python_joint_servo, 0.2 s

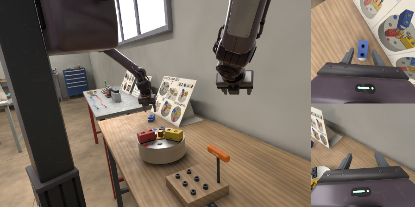R joints 73 85 -122 117 13 -14 -106, 489 -295 1061, 77 29 -57, 35 -94 0, 70. L joints 65 35 -114 57 -35 -21 -29, 583 349 859, 34 24 -91, 58 -82 0, 56. Torso joints 935. Base. Camera -198 -628 1232, 63 73 -26, 74 -67 -10
right.servo_j([1.282, 1.483, -2.132, 2.040, 0.224, -0.251, -1.853])
right.gripper.move(0.070)
left.servo_j([1.130, 0.602, -1.992, 1.001, -0.607, -0.366, -0.504])
left.gripper.move(0.056)
torso.move(0.935)
base.move(0.000, 0.000, 0.000)

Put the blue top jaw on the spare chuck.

right.servo_j([1.282, 1.482, -2.131, 2.041, 0.225, -0.254, -1.853])
left.servo_j([1.130, 0.602, -1.992, 0.993, -0.604, -0.360, -0.508])
